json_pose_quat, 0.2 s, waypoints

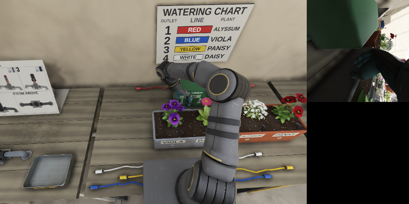R 430 -11 948, -49 8 -87, 1 -100 -9, 24, tips 13 21 104, 20 58 106, 5 58 105. Base. Head -3 53. Camera 14 155 1558, 60 -3 -80, -5 -100 0
{"arm": {"position": [0.430, -0.011, 0.948], "rotation": [0.043, -0.966, -0.015, 0.253], "gripper": 0.024, "thumb": [0.013, 0.021, 0.104], "index": [0.020, 0.058, 0.106], "middle": [0.005, 0.058, 0.105]}, "base": [0.000, 0.000, 0.000], "head": [-0.050, 0.932]}

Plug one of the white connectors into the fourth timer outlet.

{"arm": {"position": [0.401, -0.011, 0.921], "rotation": [0.040, -0.968, -0.011, 0.248], "thumb": [0.013, 0.021, 0.105], "middle": [0.005, 0.057, 0.105]}, "base": [0.000, 0.000, -0.001]}
